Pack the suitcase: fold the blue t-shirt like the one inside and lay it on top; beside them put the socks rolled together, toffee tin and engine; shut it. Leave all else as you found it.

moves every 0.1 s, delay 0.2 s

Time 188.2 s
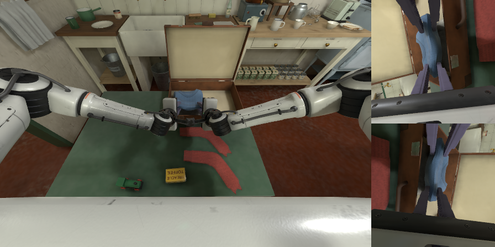C555 R518618361485557581501419558022e592540298 L491618361516557580499581442022e415542300 E500555

R500490489489500500500e503476500 L500491488489500500500e495478500
R502489489490500500500 L498489488490500500500e495478500
R505489488492500500500 L495489488492500500500
R506488487492500500500 L493488488493500500500
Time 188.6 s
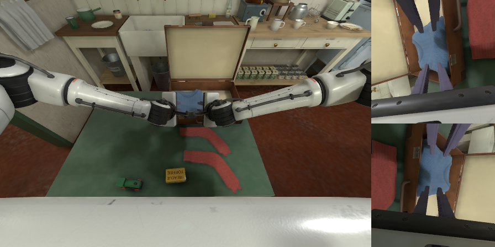C555 R519613356485570570501430571022e593531297 L491613356516570569499570429022e413534300 E500555

R506488487492500500500 L493488488492500500500
R508488488493500500500 L492488488492500500500
R510489488493500500500 L490488488493500500500
R511490488493500500500 L489490488494500500500
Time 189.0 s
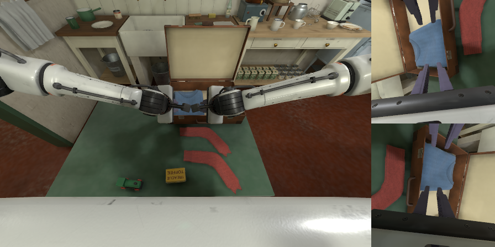C555 R522609351485577562501437578022e598524294 L488608351516577562499563422022e409527298 E500555

R512490489494500500500 L488491489494500500500
R512491490495500500500 L488491490494500500500
R512491490495500500500 L488491490495500501500
R511492490495500500500e510488490 L488491490495500501500
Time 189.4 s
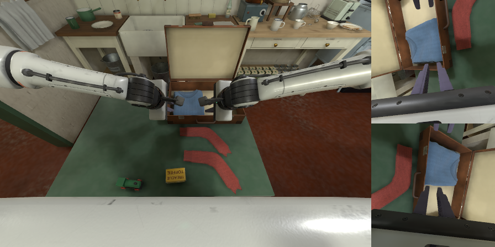C555 R527604345485583554501445584022e603518290 L482603346517583554499555416022e403522295 E500555

R510492491495500500500 L489492491495500500500
R510492491495500500500 L490492491495500500500e491490492
R509493491496500500500 L491493492496500500500e493490493
R506496495497500500500 L495496495e496495496
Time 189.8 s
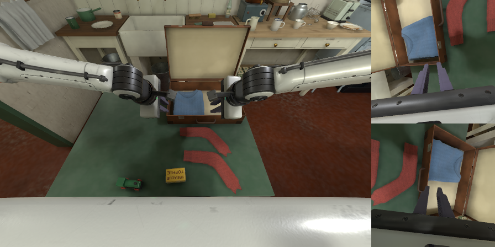C555 R531600341484586549501451587022e608514285 L478600342516586548499549413022e398518291 E500555

R502499499
hold
hold
R502502497499499499500 L500502498497495499500
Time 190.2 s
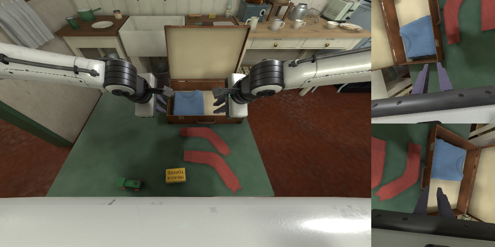C555 R533599340484587546501453588022e609513284 L476599341516587547499548412022e397517290 E500555

R503503493497497498500 L501503495494491498500
R503504492497496497500 L502504495494490498500
R503504493497496497503 L503504494494490497503
R503504492496496497500 L503504494493489497500
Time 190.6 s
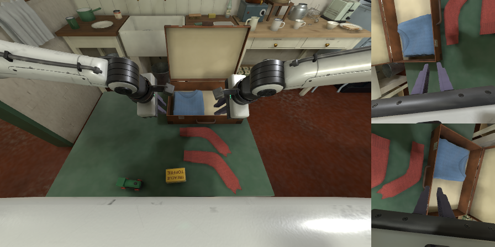C555 R534601338485589543497456590022e609513284 L477600339514589543509542410022e399517291 E500555

R504504492496497498500 L502503494493489497500
R504504492496496498500 L502504494494489497500
R504504491496496497504 L503504493494489497500
R504504491496496497500 L503504493493489497500
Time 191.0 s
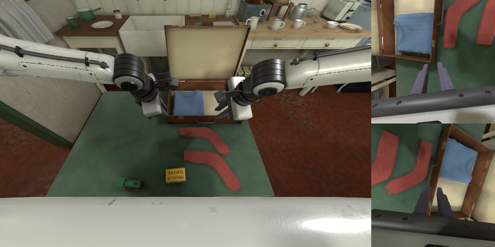C555 R535602334486592537490461592025e610512283 L478602336511593535527532409025e401518293 E500555

R504505491496496497500 L503504494492488497500
R504505491496496497500 L503504493492488497503
R504505491496495497500 L503504493493487497500
R504505491496495497500 L503504493493487497500e503501502
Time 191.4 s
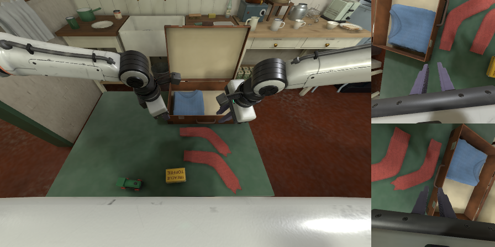C555 R537604330488594531483468593026e610512283 L479604333510596526544519412025e403520294 E500555

R505505490495496497503 L504505493492487496500e504500502
R505505490495496496500 L505504492492487496500e503503502
R504505490495495496500e497496502 L504505492492487497500
R504504490495495497500 L505507495493486497500
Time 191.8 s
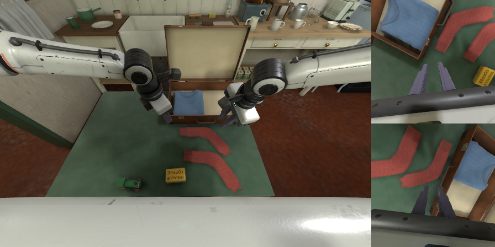C555 R539606326491597523474475593026e609512283 L481606330511598517562507422028e405520295 E500555

R505504490496496497500 L507509498494485498503
R505506490496496497500 L508511501495485499500
R504506490495495497500 L508513503496485499504
R504509492496494497500 L508514504496485499500
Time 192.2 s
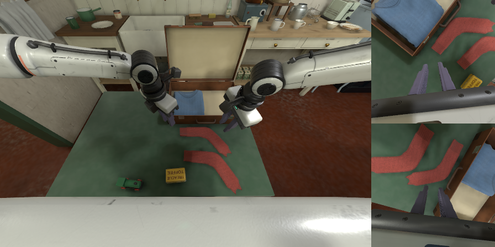C555 R541609321494599516467483593029e609512284 L484610329511599510578498437028e408524298 E500555

R503513492497494498500 L509514504496486499500
R503515492497494498500 L509513504497486499500
R503514492497495498500 L508512504497486499500
R502513492497495499500 L508512503497487500500e511505504
